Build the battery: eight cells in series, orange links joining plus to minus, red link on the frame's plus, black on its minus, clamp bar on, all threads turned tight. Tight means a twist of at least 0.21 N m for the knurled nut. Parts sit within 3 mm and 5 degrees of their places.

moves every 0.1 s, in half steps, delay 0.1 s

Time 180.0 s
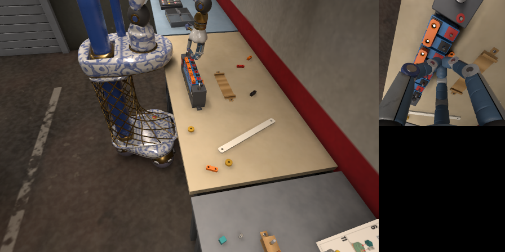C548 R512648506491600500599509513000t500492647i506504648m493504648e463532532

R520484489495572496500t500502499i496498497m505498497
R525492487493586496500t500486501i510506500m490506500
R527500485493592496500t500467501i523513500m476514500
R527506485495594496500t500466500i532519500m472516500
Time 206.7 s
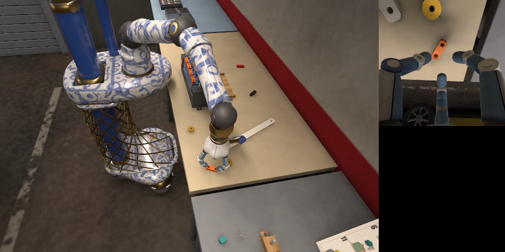C548 R525670359499600500472500404040t500472647i524514647m476514647e497582431

R499528502
R502542501
R502548501t500503500i496498499m503499500
R502540501t500505500i495497499m504498500
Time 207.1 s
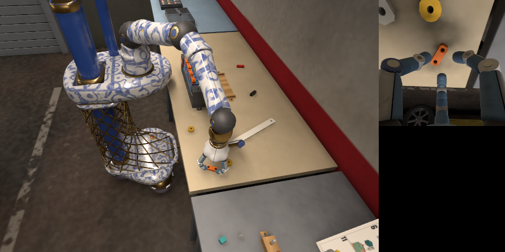C548 R525677359499600500472500404040t500472647i524514647m476514647e497585430

R499524502t500505500i495497500m504497500
R499512502t500505500i496498500m504497500
Rt500505500i496498500m504497500
Rt500505500i496497500m505498500
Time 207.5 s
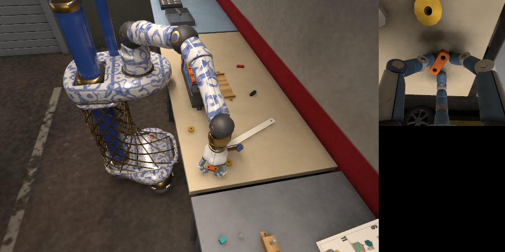C548 R526682360499600500472500404027t500479647i519511647m481511647e498588429

Rt500503500i496497500m505498500
Rt500499500i495497500m501500500
Rt500503499i497498499m503498499
Rt500507497i494496497m506495497
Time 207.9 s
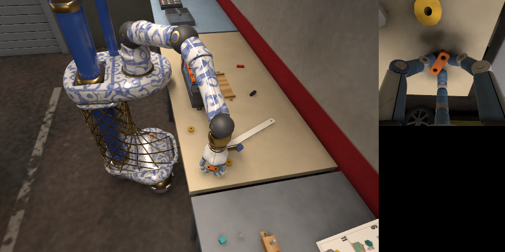C548 R526682360499600500472500404022t500480647i515509647m484510647e498588429

Rt500511495i492495495m510493494
R498498499i492494495m509493495
R499488502500498500500t500511496i493493496
R500474508501496498500t500510496i495493497m504493497
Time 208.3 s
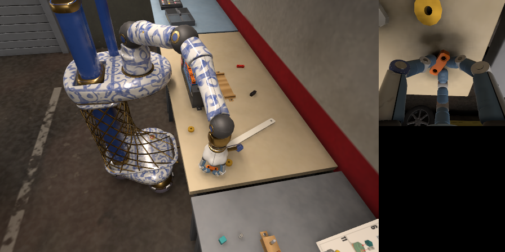C548 R525682360499600500472500404016t500482646i512509645m488509645e498588429

R498454527501488498500i496493497
R498440548500476500500
R496436574502464501500i497492497m503492497
R495438593504456501500
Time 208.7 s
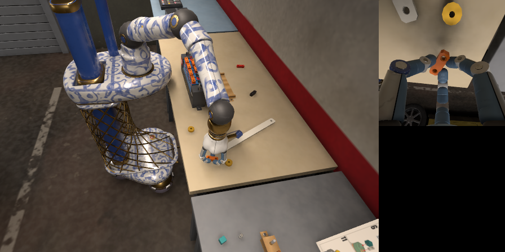C548 R525671367500600500485500401015t500481647i511509645m488509645e498577434

R494442605504450501500
R492448608504446501500i494495497m506495497
R492454608503446503500
R492458610503446503500
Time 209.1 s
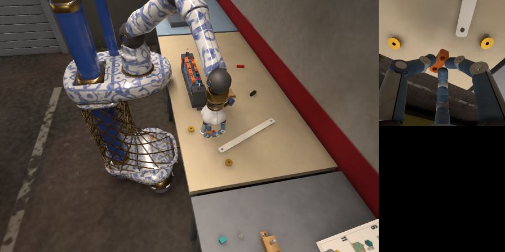C548 R524660390500600501523501403013t500481647i509508644m491508644e493557449

R493458615505444504500
R493460613505444504500
R491462612505444504500
R491460614505444504500
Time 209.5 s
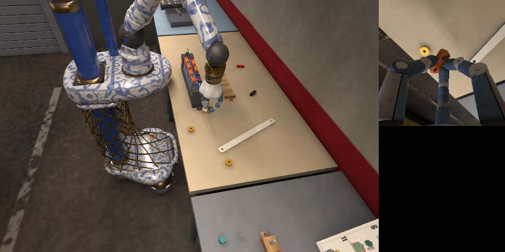C548 R522651414497600503560504420010t500483646i508509644m493509644e484544464

R493462615503446503500
R493464615503444503500
R492468617503442505500
R492474617503444505500
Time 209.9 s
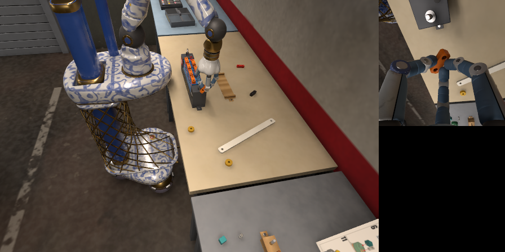C548 R520643440494600503587506452010t500483646i508509644m493509644e471535475

R491480619503444505500
R490486616503444505500
R492500604503448505500
R494514590501456502500
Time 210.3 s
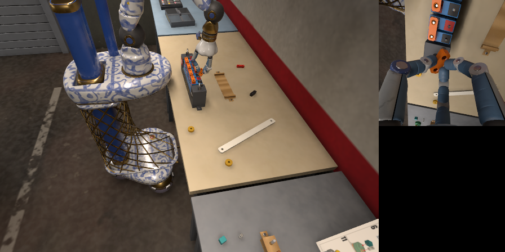C548 R518640465491600500599509492010t500483646i508509644m493509644e461531482

R497530566501468502500
R497540543501480502500
R497538522502488501500
R498524508
